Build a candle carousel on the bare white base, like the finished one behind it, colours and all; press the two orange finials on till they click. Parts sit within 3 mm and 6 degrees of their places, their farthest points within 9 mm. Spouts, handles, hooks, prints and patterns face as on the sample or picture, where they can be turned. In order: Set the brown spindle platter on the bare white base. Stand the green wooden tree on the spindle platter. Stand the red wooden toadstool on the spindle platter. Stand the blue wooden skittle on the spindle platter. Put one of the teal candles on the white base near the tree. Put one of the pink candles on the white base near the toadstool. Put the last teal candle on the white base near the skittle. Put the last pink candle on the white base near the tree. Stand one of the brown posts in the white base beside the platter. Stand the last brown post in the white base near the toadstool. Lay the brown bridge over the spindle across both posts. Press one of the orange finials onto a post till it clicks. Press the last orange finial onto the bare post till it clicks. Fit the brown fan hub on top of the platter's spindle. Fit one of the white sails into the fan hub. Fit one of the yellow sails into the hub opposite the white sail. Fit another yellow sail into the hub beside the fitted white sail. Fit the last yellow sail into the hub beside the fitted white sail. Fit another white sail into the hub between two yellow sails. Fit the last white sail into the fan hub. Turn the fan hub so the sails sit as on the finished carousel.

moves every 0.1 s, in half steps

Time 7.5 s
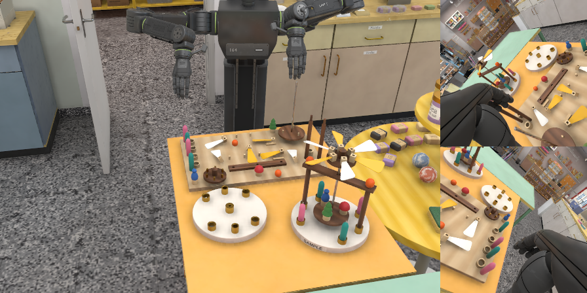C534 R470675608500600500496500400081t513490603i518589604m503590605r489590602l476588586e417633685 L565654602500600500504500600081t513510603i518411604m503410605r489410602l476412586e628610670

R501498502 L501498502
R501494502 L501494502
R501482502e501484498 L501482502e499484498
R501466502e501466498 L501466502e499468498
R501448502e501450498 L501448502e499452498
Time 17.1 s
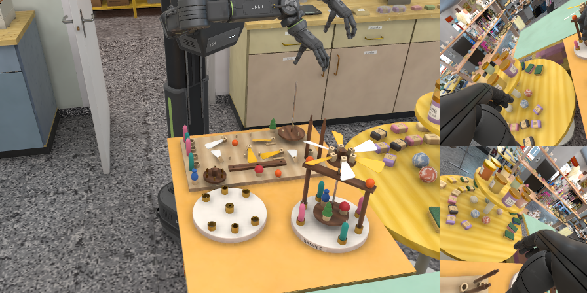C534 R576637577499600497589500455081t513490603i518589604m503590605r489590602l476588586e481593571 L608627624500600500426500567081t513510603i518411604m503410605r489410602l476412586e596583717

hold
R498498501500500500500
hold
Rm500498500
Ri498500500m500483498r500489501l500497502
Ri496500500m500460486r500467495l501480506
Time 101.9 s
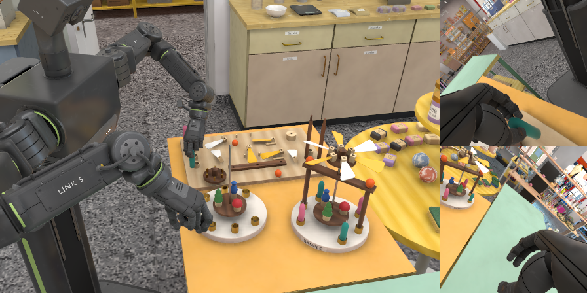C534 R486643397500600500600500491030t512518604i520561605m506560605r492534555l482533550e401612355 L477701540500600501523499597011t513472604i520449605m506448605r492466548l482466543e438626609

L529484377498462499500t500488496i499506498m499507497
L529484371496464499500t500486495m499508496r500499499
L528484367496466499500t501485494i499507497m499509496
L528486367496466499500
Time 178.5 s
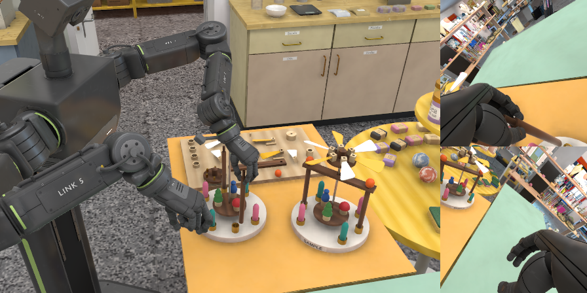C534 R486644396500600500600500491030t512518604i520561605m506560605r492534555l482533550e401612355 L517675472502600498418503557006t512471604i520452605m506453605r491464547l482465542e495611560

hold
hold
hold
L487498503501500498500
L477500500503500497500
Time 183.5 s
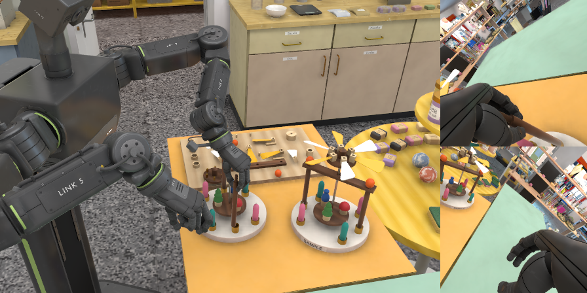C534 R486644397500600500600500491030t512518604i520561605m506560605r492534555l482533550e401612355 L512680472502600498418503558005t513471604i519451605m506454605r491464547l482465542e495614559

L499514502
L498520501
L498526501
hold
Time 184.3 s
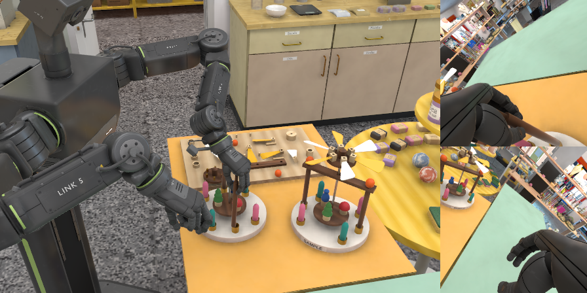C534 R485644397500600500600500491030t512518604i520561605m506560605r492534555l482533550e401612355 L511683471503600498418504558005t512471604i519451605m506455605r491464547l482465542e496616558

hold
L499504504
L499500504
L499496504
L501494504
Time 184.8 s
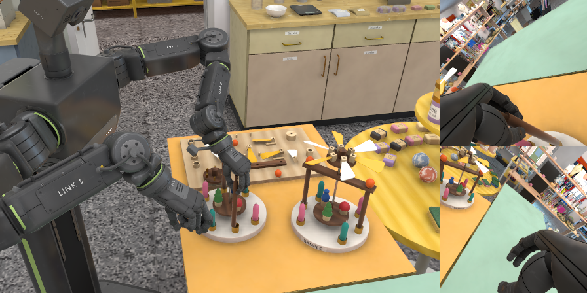C534 R486644396500600500600500491030t512518604i520561605m506560605r492534555l482533550e401612355 L512683471502600498418503558006t512471604i519451605m506454605r491464547l482465542e496616558

hold
L503494505
hold
L503498503
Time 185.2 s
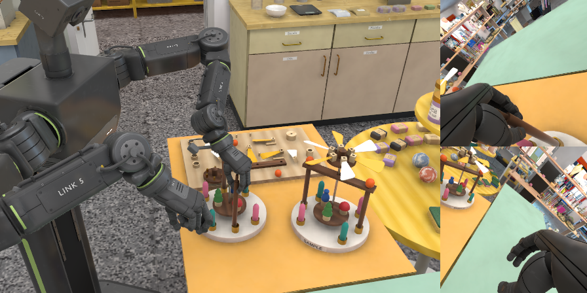C534 R486644396500600500600500491030t512518604i520561605m506560605r492534555l482533550e401612355 L512682472502600498418503558006t512471604i519451605m506454605r491464547l482465542e495615559

hold
L501500502
hold
hold
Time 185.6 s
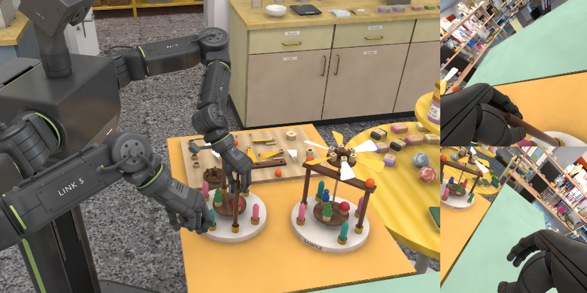C534 R486644396500600500600500491030t512518604i520561605m506560605r492534555l482533550e401612355 L513682472502600498418503558006t512471604i519451605m506454605r491464547l482465542e495615559

hold
L498500499
hold
L498502499
L498504501
L498506501
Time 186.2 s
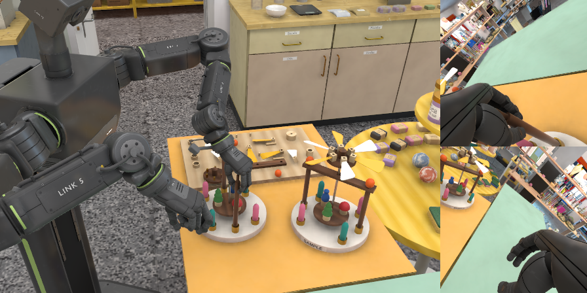C534 R486644396500600500600500491030t512518604i520561605m506560605r492534555l482533550e401612355 L513683472502600498418503558006t512471604i519451605m506454605r491464547l482465542e496616559

L498510501
L496512501
L496516501
L494520500
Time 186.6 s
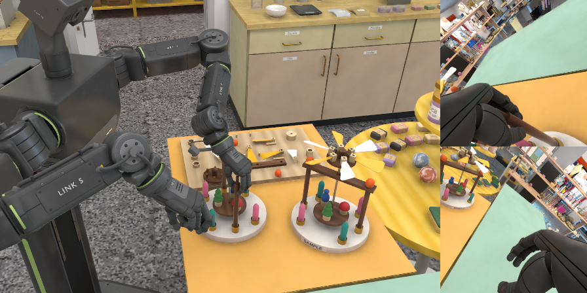C534 R486644397500600500600500491030t512518604i520561605m506560605r492534555l482533550e401612355 L512684471503600498418503558006t512471604i519451605m506455605r491464547l482465542e496617558

L495520503e502508492
L497516503500500500500
hold
Lt502487496i499510496
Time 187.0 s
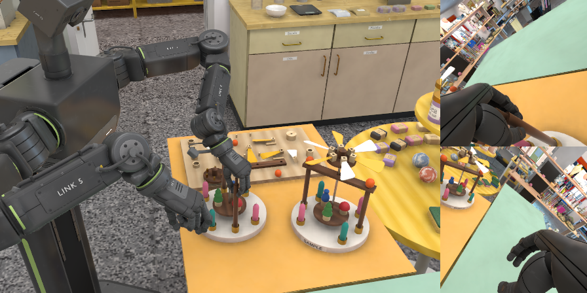C534 R485644396500600500600500491030t512518604i520561605m506560605r492534555l482533550e402613355 L512685471503600498418504558005t512471604i519451605m506455605r491464547l482465542e496617558

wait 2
L497506503t501493498i499505498m500501499
L497502503t500501500i499500500m499500500
L498500501i499499500m500499500
L499498502t500502500i500499500m500498500
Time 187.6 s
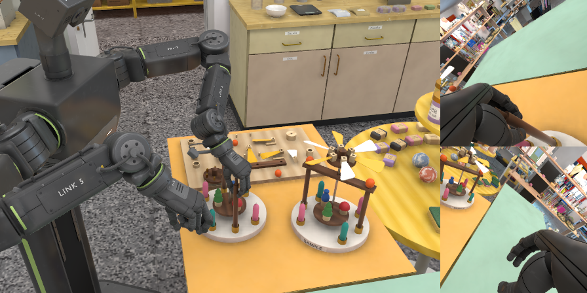C534 R486644396500600500600500491030t512518604i520561605m506560605r492534555l482533550e402613355 L512685471503600498418503558008t512473604i519449605m505454605r491464547l482465542e496617558

L501502498494500492500t500502500i500498500m501497500
L501510496490500485500t500502500i500497500m500496500
L500518494487500480500t500509500i500491500m500488500r500502502l500500502
L502520492486500482500t501515499i500487500m500484500r500501503l500501503
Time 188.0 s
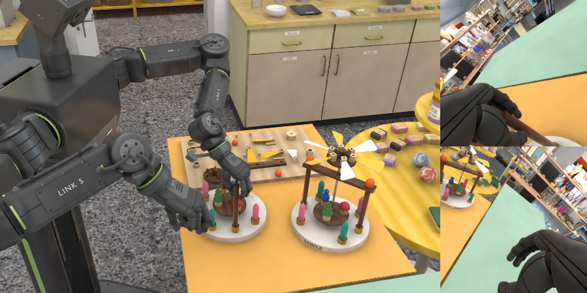C534 R486644397500600500600500491030t512518604i520561605m506560605r492534555l482533550e401613355 L513687470510599493419512557021t512478604i519444605m506446605r491465548l482465543e496620558

L500522494489500487500t501514499i501490500r500502506l501502505
L499524498t500506500m500492501l500501503
L498526499r500500503
L499526502t500498500r500500502l500500501e502512494
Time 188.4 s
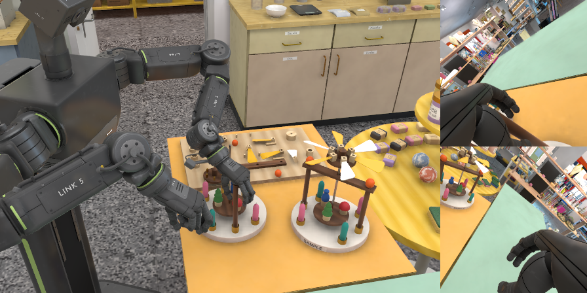C534 R486644396500600500600500491030t512518604i520561605m506560605r492534555l482533550e401613355 L513691469515598489420518557039t512488604i520436605m506435605r491466553l481467547e496625559

L499528502t500498500r500500502
L499534502l501500501
L501538502l501500501
L501536502r500500501l500500501
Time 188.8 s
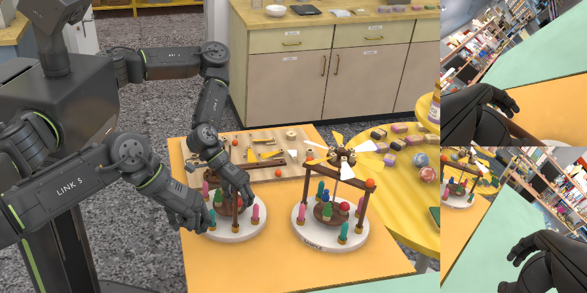C534 R485644396500600500600500491030t512518604i520561605m506560605r492534555l482533550e401612355 L513694469515598489420518557038t513486604i520436605m506435606r491466555l482467548e496626558

L499530504l500500501
L499522504l500500501
hold
hold
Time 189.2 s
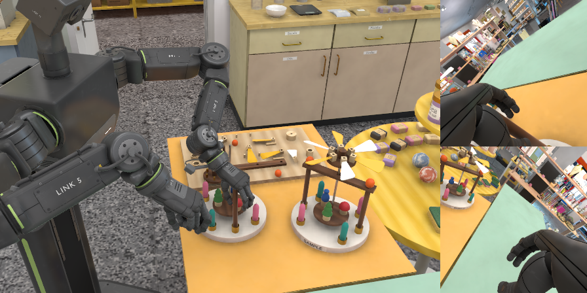C534 R485643397500600500600500491030t512518604i520561605m506560605r492534555l482533550e402612355 L513694469515598489420518557038t513486604i520436605m506435606r491466556l482467549e496627557

hold
L501504504
L501484504l500500501
L501462504
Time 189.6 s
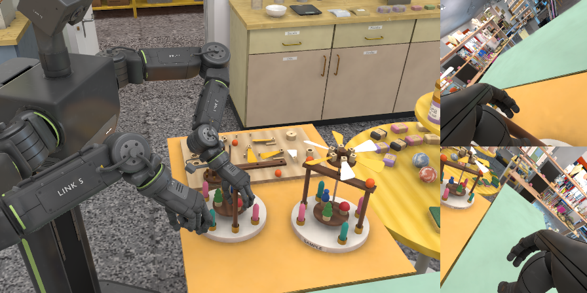C534 R486644396500600500600500491030t512518604i520561605m506560605r492534555l482533550e402612355 L513694469514598490420517557038t513486604i520436605m506435606r491466556l482467550e496627558

L499440504e499462510
L495426503e497450510
L493422502
L495424503
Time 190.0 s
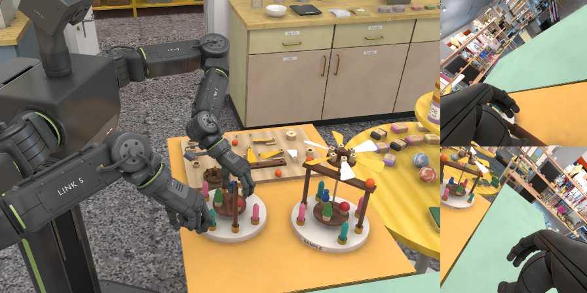C534 R485643397500600500600500491030t512518604i520561605m506560605r492534555l482533550e401612355 L513682469515598489420518557038t513486604i520436605m506435606r491466556l482467550e496620559

L501428504
L513436514502504501500
L528448526502508501500
L549480547503516503500e474476551
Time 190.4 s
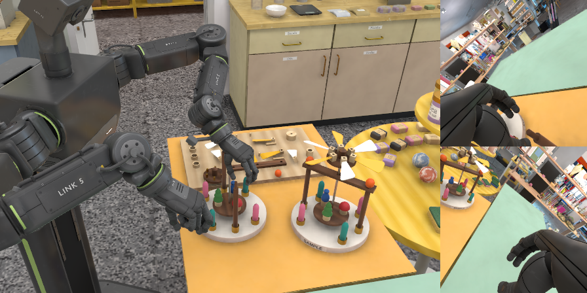C534 R486644396500600500600500491030t512518604i520561605m506560605r492534555l482533550e401612355 L516673472514599490421517559038t513486604i520436605m506435606r491466556l482467550e494614563

L570512569503524505500e466488563
L581538589503530505500
L582552603505532505500
L573558613505532504500
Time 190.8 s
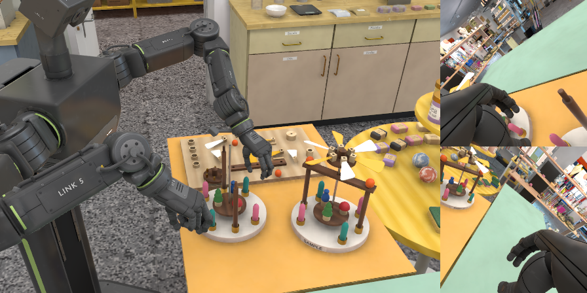C534 R486644397500600500600500491030t512518604i520561605m506560605r492534555l482533550e401613355 L528679485509599491431513571038t513486604i520436605m506435606r491466556l482467550e488613573

L563560619505532504500e464516556
L555560623504530501500e464536555
L549558625504530501500e466548549
L546560629506530502500
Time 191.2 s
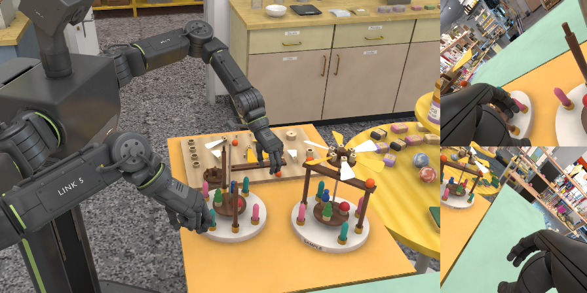C534 R486644397500600500600500491030t512518604i520561605m506560605r492534555l482533550e401612355 L537689505505600492444509582038t513486604i520436605m506435606r491466556l482467550e482617582

L544562628506532502500
L538560627506532502500
L531560629506532502500
L520560630506534502500
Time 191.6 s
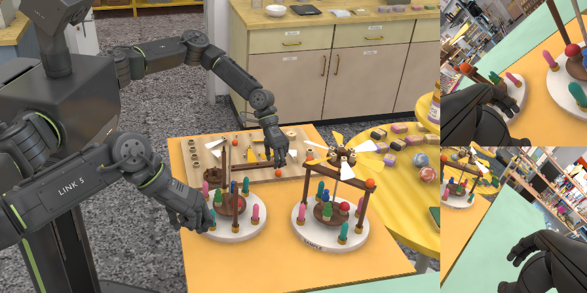C534 R486644397500600500600500491030t512518604i520561605m506560605r492534555l482533550e401612355 L544699526502600495459505591038t513486604i520436605m506435606r491466556l482467550e478626587

L510560631506534502500
L496558629506534502500
L485556622506532500500e493526502
L481552599506526500500
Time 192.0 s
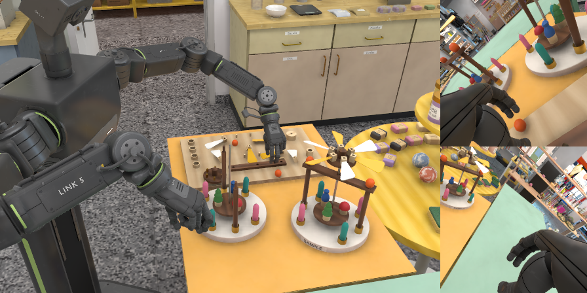C534 R486644397500600500600500491030t512518604i520561605m506560605r492534555l482533550e401612355 L543709546501600498476502597038t513486604i520436605m506435606r491466556l482467550e476633588

L485548571504518499500
L491534539
L495518517502506501500
L496506505
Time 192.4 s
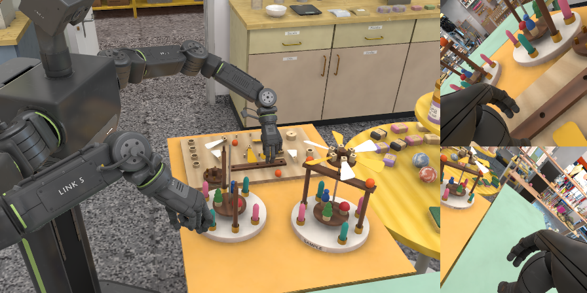C534 R486644397500600500600500491030t512518604i520561605m506560605r492534555l482533550e401612355 L542714553500600499482501598038t513486604i520436605m506435606r491466556l482467550e476636588

hold
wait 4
L499498498
hold
hold
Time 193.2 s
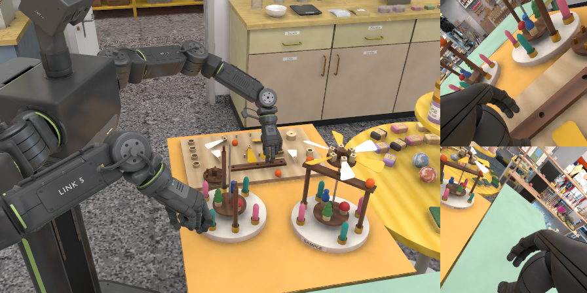C534 R486644397500600500600500491030t512518604i520561605m506560605r492534555l482533550e401612355 L542714553500600500482501598038t513486604i520436605m506435606r491466556l482467550e476636587

hold
L499510498
L499522498
L499530498
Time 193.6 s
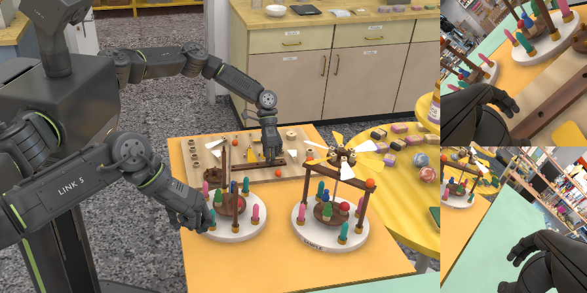C534 R486644397500600500600500491030t512518604i520561605m506560605r492534555l482533550e401612355 L542716553500600499482501598038t513486604i520436605m506435606r491466556l482467550e477636587

L498528499
L496520499
hold
hold
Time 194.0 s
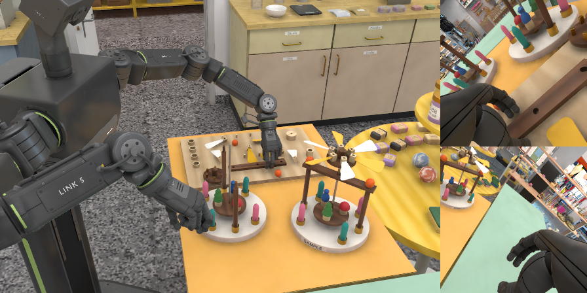C534 R486644397500600500600500491030t512518604i520561605m506560605r492534555l482533550e401612355 L542719553500600500482501598038t513486604i520436605m506435606r491466556l482467550e477639585

L498500499
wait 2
Lt500495500i500504500m500506499
L498500499t500490500
Lt500494501i500504501m500505500
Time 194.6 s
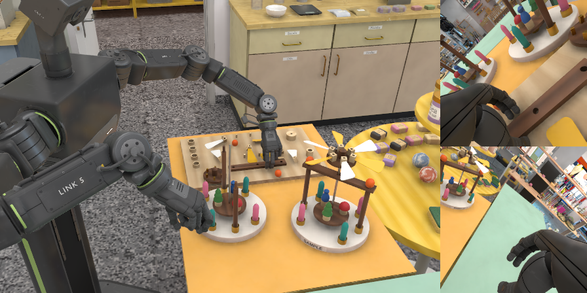C534 R486644397500600500600500491030t512518604i520561605m506560605r492534555l482533550e401612355 L542720553500600500482501598031t513482604i520439605m506439605r491466556l482467550e477639585

L498502499t500497500i500504500m500504500
Lt500497500i500505500m500504500
L498502501i500503499m500502499
Lt501490498i499505499m500504499r500500498l501500498
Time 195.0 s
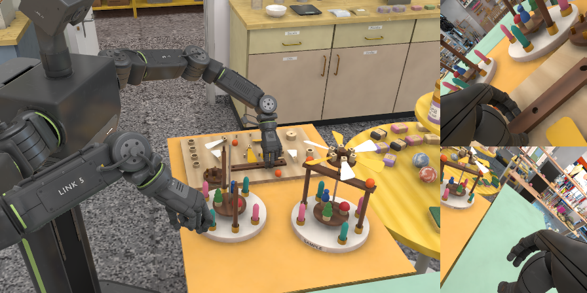C534 R486644397500600500600500491030t512518604i520561605m506560605r492534555l482533550e401612355 L542720553500600500482501598024t513479605i520443605m506443605r491466556l482467550e477639585

Lt501483495i499507498m499506498
Lt502482495i499508498m499507498r500500497
Li499509498m499508497l501500498
Lr500500498
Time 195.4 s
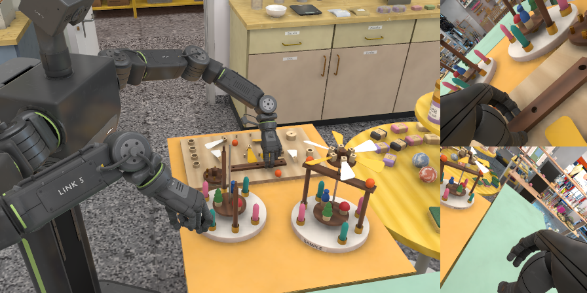C534 R486644397500600500600500491030t512518604i520561605m506560605r492534555l482533550e401612355 L542720553500600499482501598021t513477604i520443605m505443605r492466553l483467548e477639585

Lr500500498l500500498
L498490499r500500498l500500498
L498472499
L500452492500496500500t501483495r500500498l500500498
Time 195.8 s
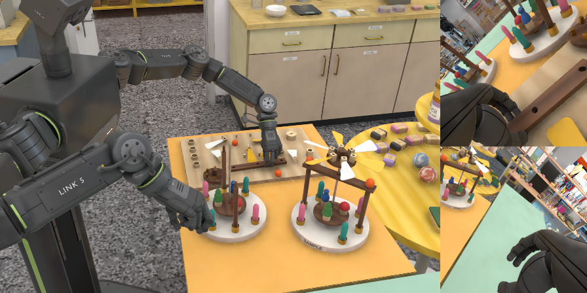C534 R486644397500600500600500491030t512518604i520561605m506560605r492534555l482533550e401612355 L542718553500600500482500598021t513477604i520443605m505443605r492466551l482467546e477639585

L499436479500488500500
L499424458500472500500
L501414436500456500500r500499498l500499499e480442528
L496406416500440500500e485438525
